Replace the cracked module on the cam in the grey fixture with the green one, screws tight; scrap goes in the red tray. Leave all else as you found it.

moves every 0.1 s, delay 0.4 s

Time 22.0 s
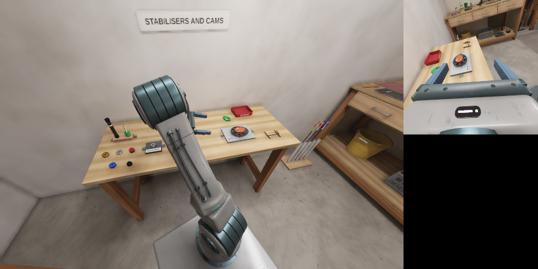C543 R508612393594528519516514402110e477538318

hold
B502500496
B506500485
B512500469
R501500501 B518499453
B523499440
B527498431
R501501501 B530498425
B531498421
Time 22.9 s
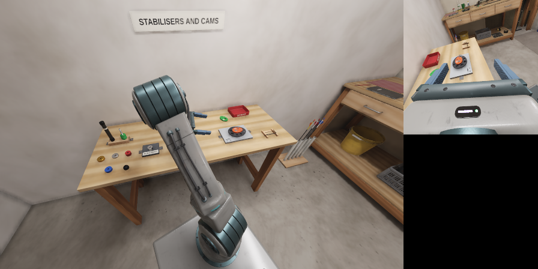C543 R508611393594528519516514402110e477538317

B531498422
B529498425
B527498432
B523498443
R500499499 B518499456
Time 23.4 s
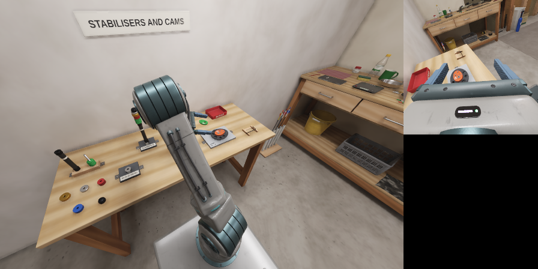C543 R508612393594528519516514402110e477538318

B512499471
R499499499 B505499487
R498500499
R499500499
hold
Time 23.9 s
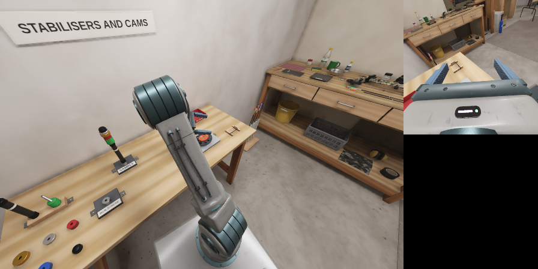C543 R508612393594528519515514402110e478538318

hold
hold
R499502503507503508460 B500500500
R499505507515507516460
R499507510521511524460
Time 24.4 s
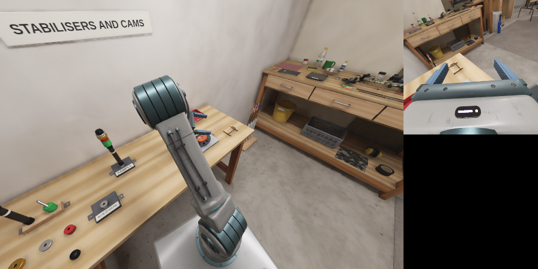C543 R508612393594528519516514402110e477538318

R498509511524515527480
R496509512525519529500
R496510512524522530500
R495509512522524530500
R495508512520526529500
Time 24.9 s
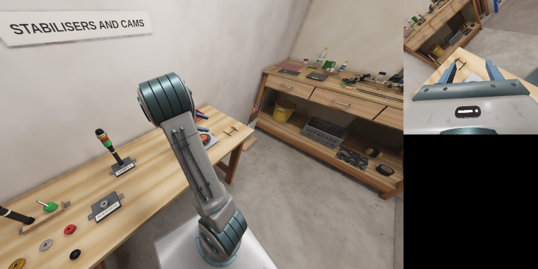C543 R507614396587547517499536407067e481536317

R494508512517528528500
R494507513514530528500
R494506512512532528500
R493506512509533528500
R493508512506534527500
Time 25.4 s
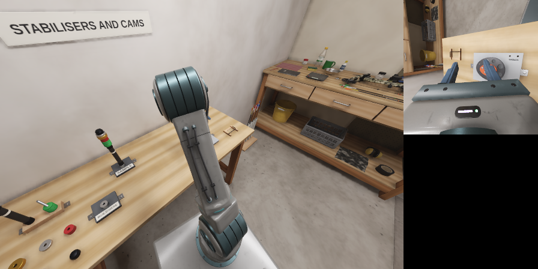C543 R505619402556582511436551443060e490533318

R493512512503533525500
R494520510501529521500
R495527508499523517500
R497528505499513510500
R498525502
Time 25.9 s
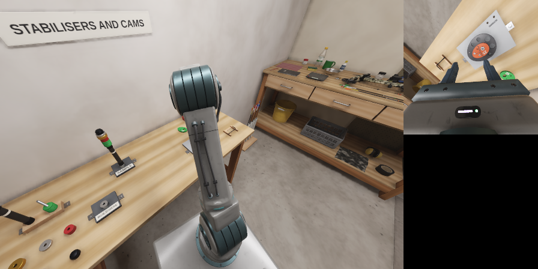C543 R502622408520598503402520493060e496534322

R498515499
R500506499500500500500
hold
hold
hold
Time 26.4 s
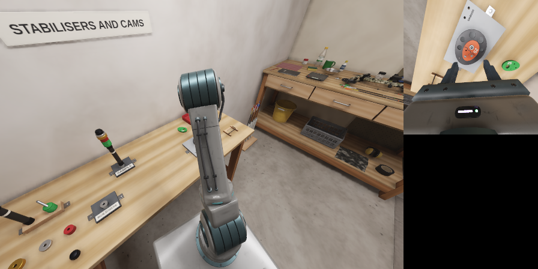C543 R500634411500600500402500520060e499538330

R499511501500500500460
R499523502500500500460
R499533504500500500460
R500533504
R500528502
R500521501
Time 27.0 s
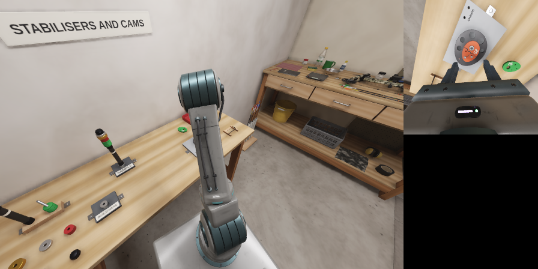C543 R500638411500600500402500520036e498539333

R500512501
R500504500
hold
hold
hold
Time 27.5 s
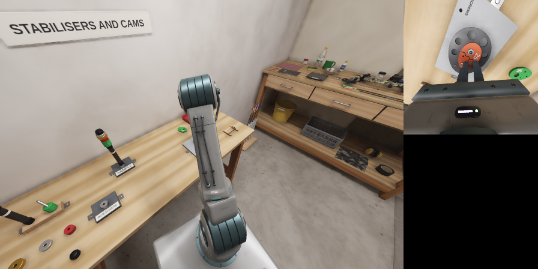C543 R500652412500600500402500520011e497544339

R500500500500500500489
hold
hold
hold
R500500500500496500500
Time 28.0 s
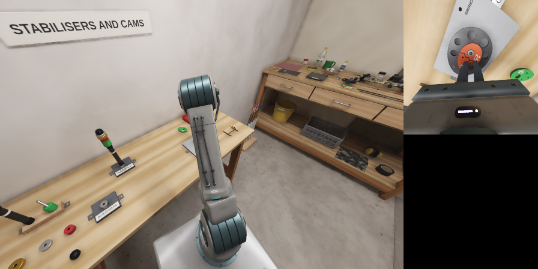C543 R500652412500600500402500520011e497544339

R500500500500478500500
R500500500500458500500
R500500500501447501500
R500500500501444501500
R500500500501444500500
R500500500500444500500
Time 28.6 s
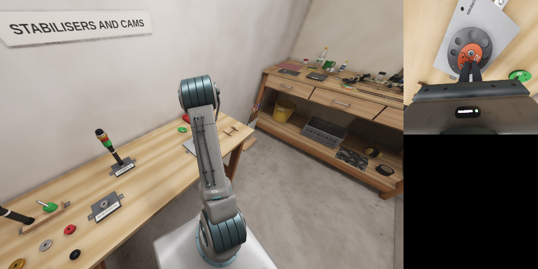C543 R500652412500600500400500509006e498544339

R500500500500444500500
R500500500500444501500
R500500500501444501500
R500500500501444501500
R500499500501444500500
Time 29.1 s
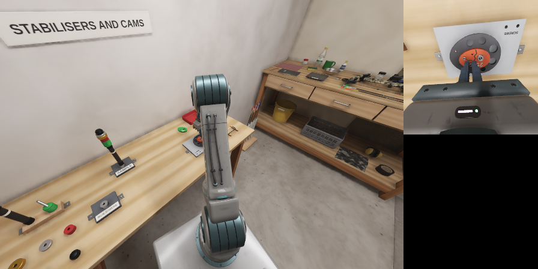C543 R500652412500600500443500418006e508543340

R500499500500444500500
R500499500500444500500
R501499500500444500500
R501499500500444501500
R500499500500447501500
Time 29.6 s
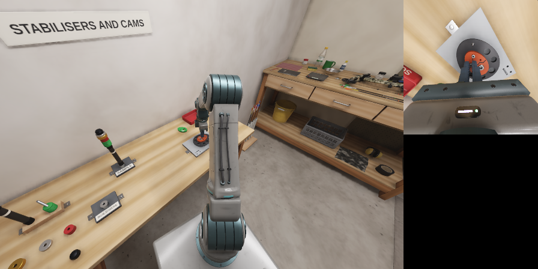C543 R500652412500600500537500407006e516543340

R500499500500466500500
R500499500500486500500
hold
hold
R500500500500500500510
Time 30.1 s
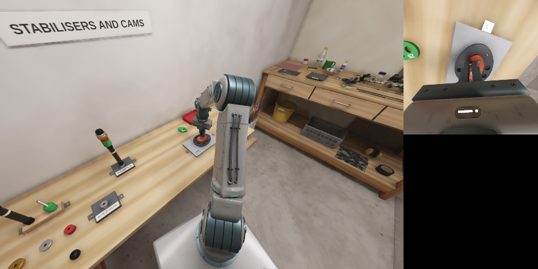C543 R500652412500600500597500475006e523545342

R500500500500500500506
R500499500
R501497500
R500496500500504500500
R500497500500525500500
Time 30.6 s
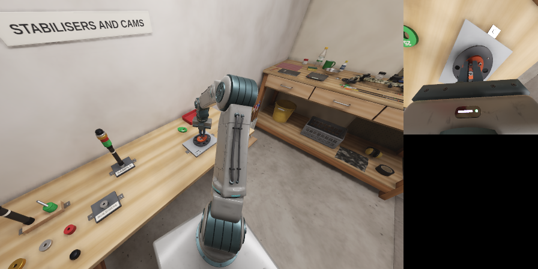C543 R500652412500600500598500480016e524545342

R500499500500547500500
R499500500500559499500
R499500499500562499500
R499500500500563499500
R500500500500563500500
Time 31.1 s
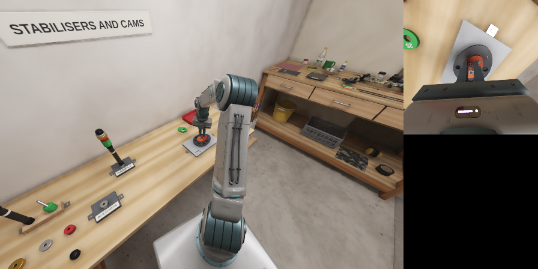C543 R500651412500600500591500459012e521544341

R500500500499562500500
R500500500499562500500
R500500500499562499500
R500500500500562499500
R500500500500562499500
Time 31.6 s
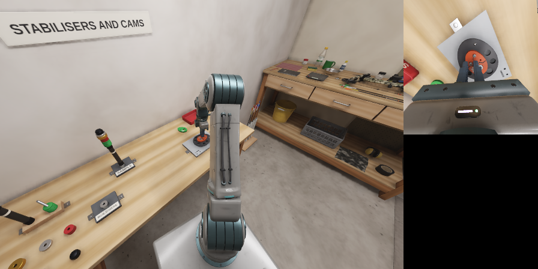C543 R500651412500600500518500402012e514543340

R500500500500563500500e479501498
R500501500499563500500
R500501500499562500500
R500500500499562500500
R500500500499562499500
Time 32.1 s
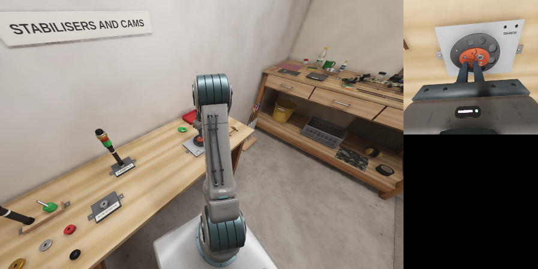C543 R500651412500600500415500447012e503543339

R500500499499562499500
R500501500499562499500
R500500500500563500500
R500500500500563500500
R500500500499562500500
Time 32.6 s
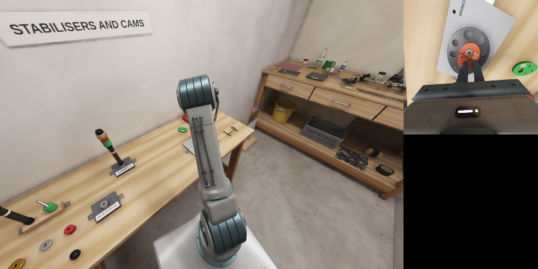C543 R500651412500600500409500542012e495544338

R500501500498562500500
R500501500499562499500
R500500499499562499500
R500500500499562499500e476513500
R500501501499563499500
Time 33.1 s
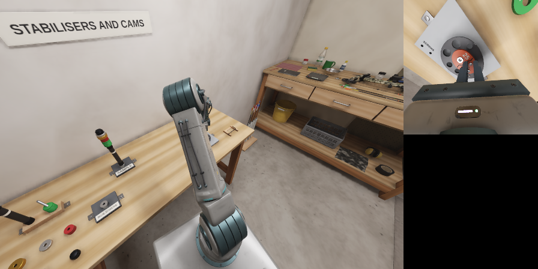C543 R500651412500600500495500600012e486547338

R499501501499563499500
R500500500499558500500
R501502500500538500500
R500504500500516500500
R500503500
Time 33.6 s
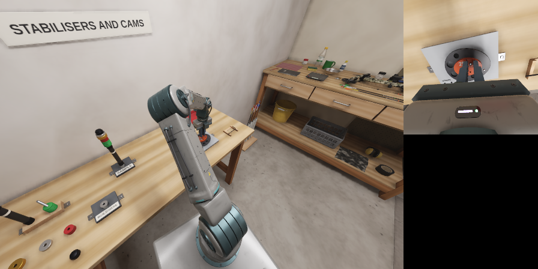C543 R500651412500600500586500551012e475553338

hold
R501501500
hold
hold
R500500499500476500488
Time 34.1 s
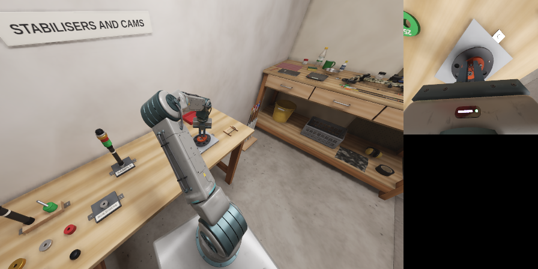C543 R500652412500600500600500497012e470556338

R500499499501451500500
R500499500501438501500
R500500500501438501500
R500500500501438500500
R500500500501437500500
R500499500501437501500
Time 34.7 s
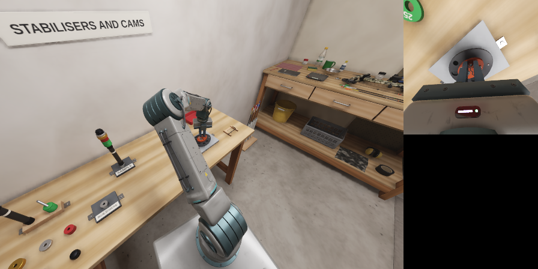C543 R500652412500600500596500528012e473554338

R500499500501438501500
R500499500501438501500
R500499500501438500500
R500499500501437501500
R500499500500437501500
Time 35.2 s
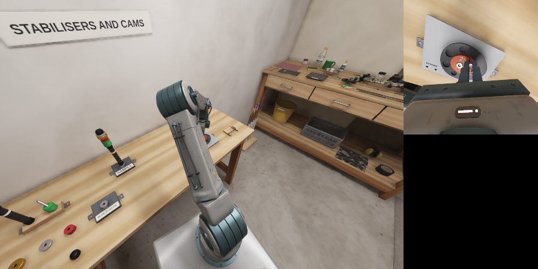C543 R500652412500600500519500598007e484548338

R500499500500438500500
R500499500501438500500
R500499500501438501500
R500499500500438501500
R500500500500438500500
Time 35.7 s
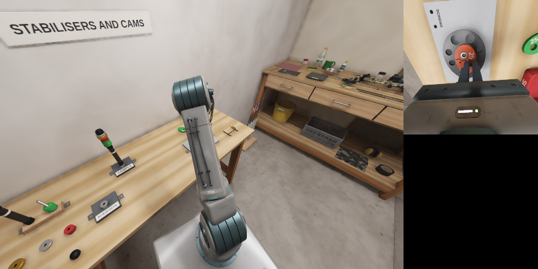C543 R500652412500600500422500562007e494545338

R500500500501437500500
R500499500501437501500
R500499500500438501500
R500500500500438501500
R500500500500438501500
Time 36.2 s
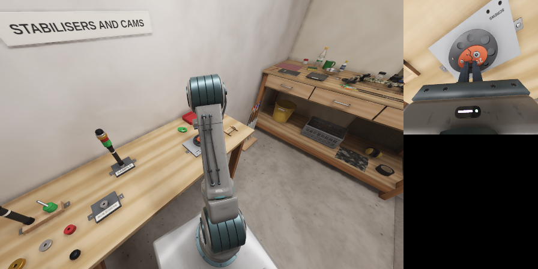C543 R500652412500600500408500460007e503543339

R500500499501437501500
R500499500501437500500
R500499500501438500500
R500500500500438500500
R500500500500438501500
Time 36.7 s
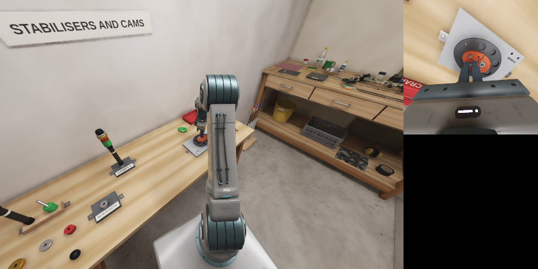C543 R500652412500600500494500400007e512543340

R500499500500442501500
R500499500500462500500
R500499500500484500500
hold
hold
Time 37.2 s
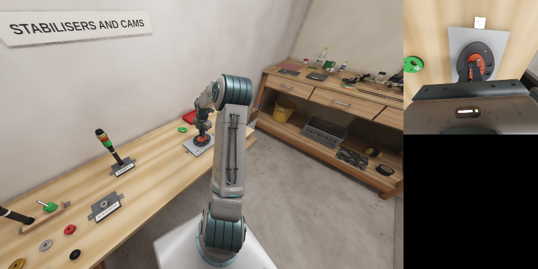C543 R500652412500600500586500448007e521544341

R500499500500500500510
R500499500500500500505
hold
R500497500
R500495500500504500500
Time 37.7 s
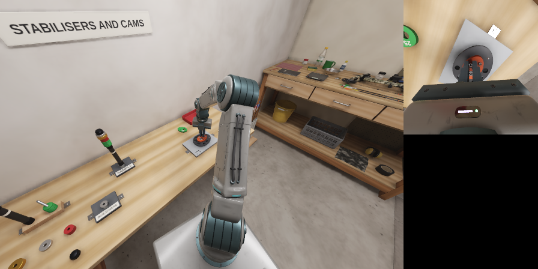C543 R500652412500600500598500480008e524545342

R500495500500524500500
R500498499500547500500e482495496
R499500500500560500500
R500500500500562499500
R501500500499562499500
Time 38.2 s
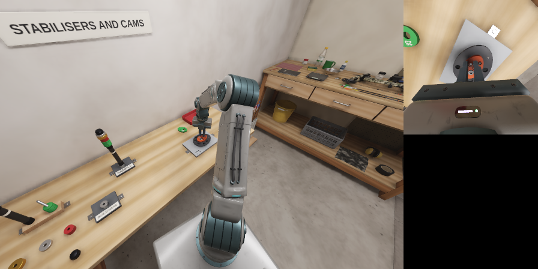C543 R500651412500600500597500476012e524544341

R500500500499562500500
R499501500500562500500
R500500500500562499500
R500500500499562499500
R500500500499562500500
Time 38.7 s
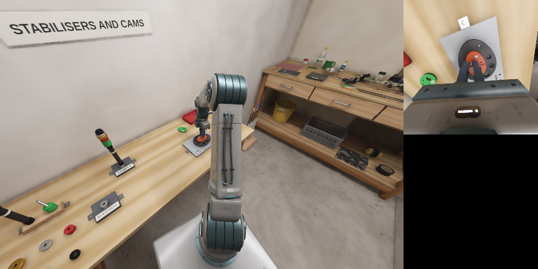C543 R500650412500600500539500408012e515543340

R500501500499562500500
R500500500499562499500
R500500500499562499500
R500500500500562499500
R500501499500562500500
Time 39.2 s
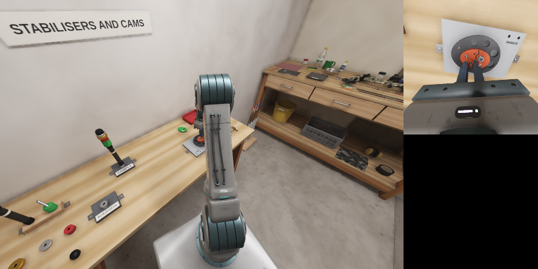C543 R500650412500600500437500422012e507542339

R500500500499562500500
R500500500499562500500
R500500500499562499500
R500501500499562499500
R500501500499562499500e478507500
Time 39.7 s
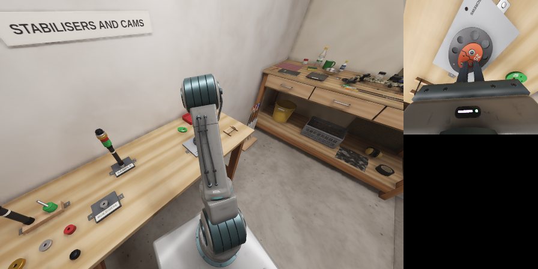C543 R500650412500600500402500520012e498543338

R500500500499562500500
R500500500499562500500
R501500500499562499500
R500501500499562499500
R499500500499562499500
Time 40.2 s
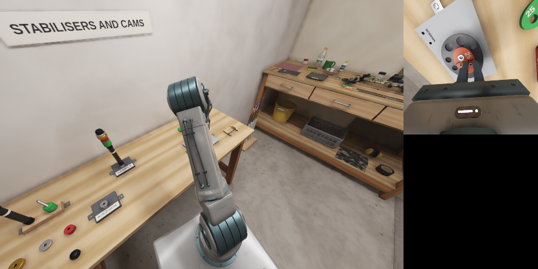C543 R500651412500600500472500596012e489546338

R500500500499562499500
R501500500499562499500
R500501500499559499500e478515501
R500502500500538500500
R500504500500516500500
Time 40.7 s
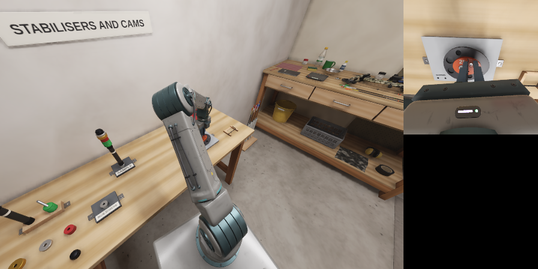C543 R500651412500600500572500570012e479550338

R501503500
hold
hold
hold
R500500500501475500488
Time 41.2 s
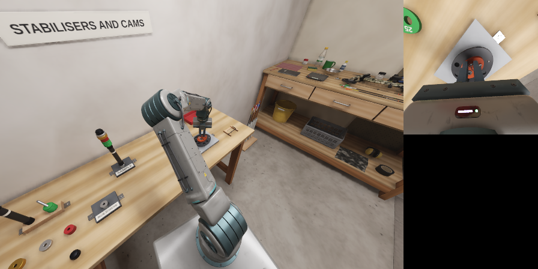C543 R500651412500600500600500499012e471555338

R500500500501451500500
R500499499501439501500
R500499500501438501500
R500499499501438501500
R500499500501438500500
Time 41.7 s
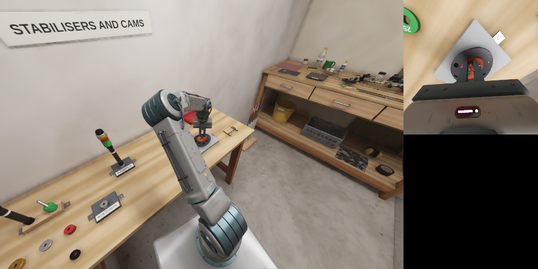C543 R500652412500600500600500510010e472555338

R500499500501438500500
R500499500501438501500
R500499500501438501500
R500499500501438501500
R500499500501438500500
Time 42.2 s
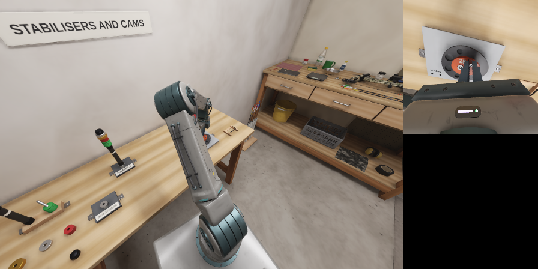C543 R500652412500600500538500592007e482549338

R500499500500438500500
R500499500500437500500
R500499500501437501500
R500499500501438501500
R500499500501438501500
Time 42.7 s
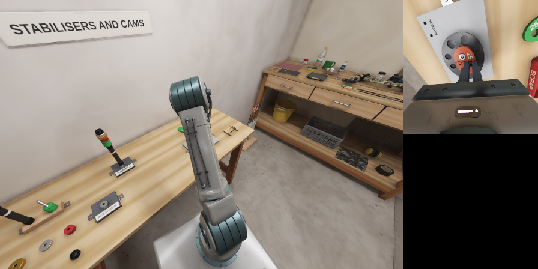C543 R500652412500600500436500577007e492545338

R500500500500438501500
R500499500500438501500
R500500500500438500500
R500500500501438500500
R500499500501438501500
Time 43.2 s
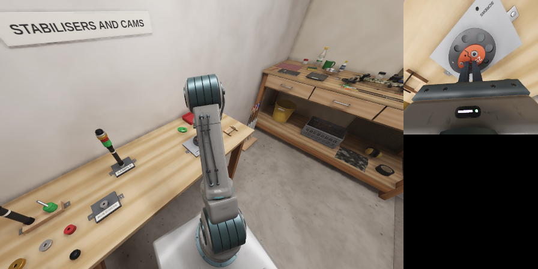C543 R500652412500600500405500468007e504543339

R500499500500438501500
R500499500500438501500
R499500500500438500500
R500500500500438500500
R500500500500438501500
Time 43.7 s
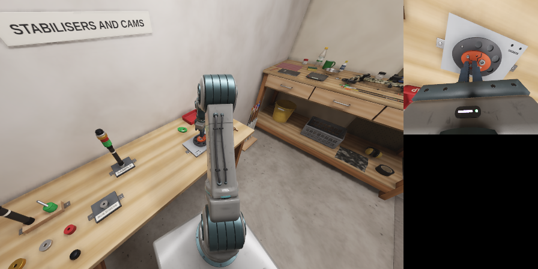C543 R500652412500600500484500401007e513543340

R500499499500438501500
R500499499500442501500
R500499499500462500500
R500500499500484501500
hold
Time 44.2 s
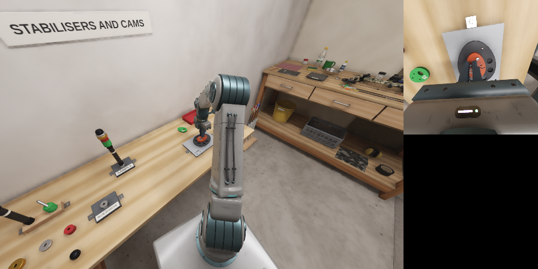C543 R500652412500600500580500440007e522544341

hold
R500499500499500500510
R500499500499500500505
hold
hold
